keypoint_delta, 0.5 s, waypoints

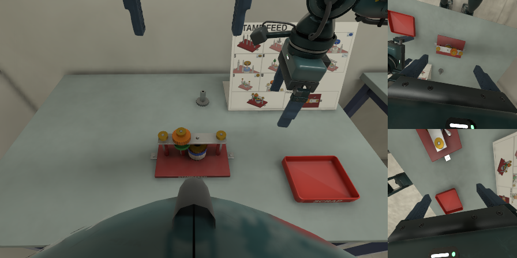R 194 284 317, -2 100 -1, 14 1 99, 110. L -7 90 246, 0 100 0, -100 0 0, 110. Base. Head 0 50. Camera 511, 0 76 64, 100 0 0

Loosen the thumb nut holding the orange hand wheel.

R491500501494501510521498494 L491509502505499493495499506
